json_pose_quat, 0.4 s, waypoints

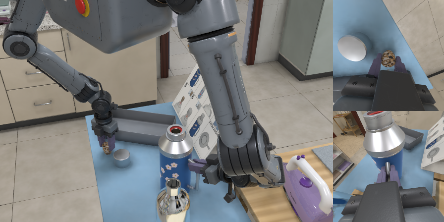R 202 -109 168, -8 90 -42, 100 9 0, 13. L 116 294 41, 0 0 -100, -30 95 0, 38. Base. Camera -444 -719 1030, 53 61 -59, 75 -66 -1
{"right": {"position": [0.202, -0.109, 0.168], "rotation": [0.398, -0.570, -0.621, -0.361], "gripper": 0.013}, "left": {"position": [0.116, 0.294, 0.041], "rotation": [0.000, 0.154, -0.988, -0.001], "gripper": 0.038}, "base": [0.000, 0.000, 0.000]}

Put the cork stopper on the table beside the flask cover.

{"right": {"rotation": [0.402, -0.566, -0.621, -0.364], "gripper": 0.000}, "left": {"position": [0.116, 0.295, 0.039], "rotation": [0.002, 0.162, -0.987, 0.001], "gripper": 0.055}, "base": [0.000, 0.000, 0.001]}
